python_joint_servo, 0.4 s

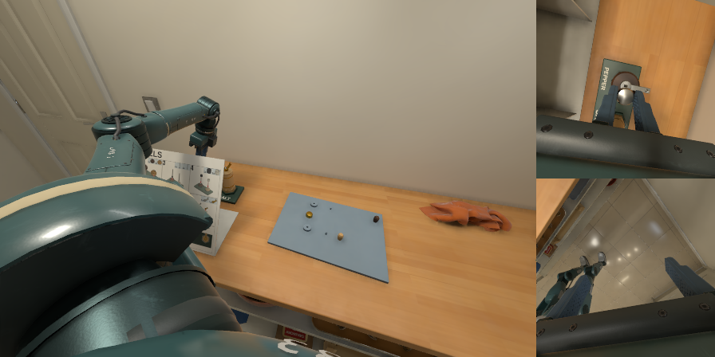R joints 135 4 110 77 41 83 110, 390 -546 1253, 0 0 -100, 0 -100 0, 110. L joints 81 80 -86 55 -108 88 97, 351 733 1044, -18 29 -94, 86 51 -1, 24. Torso joints 498. Base. Head 47 37. Camera 89 63 1440, 55 58 -60, 73 -68 0
right.servo_j([2.351, 0.070, 1.918, 1.350, 0.717, 1.444, 1.925])
right.gripper.move(0.110)
left.servo_j([1.419, 1.391, -1.500, 0.966, -1.892, 1.538, 1.694])
left.gripper.move(0.024)
torso.move(0.498)
base.move(0.000, 0.000, 0.000)
head.move(0.819, 0.645)

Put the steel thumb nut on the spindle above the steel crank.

left.servo_j([1.404, 1.389, -1.502, 0.928, -1.883, 1.512, 1.666])
left.gripper.move(0.017)
head.move(0.817, 0.645)
